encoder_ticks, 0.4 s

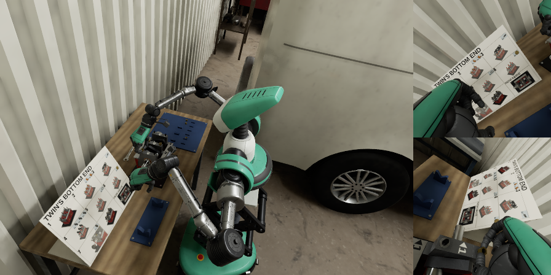R joints 119 26 -110 90 121 -45 -20, 516 46 180, 0 -1 -100, 28 96 0, 1, tips 19 35 107, 18 58 108, 6 45 63, -10 43 56, -22 42 51. L joints 104 101 -65 134 90 -82 33, 380 340 282, 0 1 -100, -100 1 0, 22, tips 15 -21 124, 15 -72 125, 6 -43 74, -10 -40 66, -21 -39 60. Torso joints 229. Base. Camera 96 935 1112, 9 -77 -63, -96 -23 14
3398,2340,800,3071,3420,1539,1817,1,19,35,107,18,58,108,6,45,63,-10,43,56,-22,42,51,3228,3198,1305,3573,3072,1119,2428,22,15,-21,124,15,-72,125,6,-43,74,-10,-40,66,-21,-39,60,229,0,0,2048

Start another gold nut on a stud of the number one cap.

3667,2208,533,3213,3208,1724,2572,0,20,51,97,22,41,97,6,45,63,-10,43,56,-22,41,51,3227,3197,1304,3573,3070,1119,2430,22,15,-21,124,15,-73,125,6,-44,73,-10,-40,66,-21,-39,60,229,0,0,2048
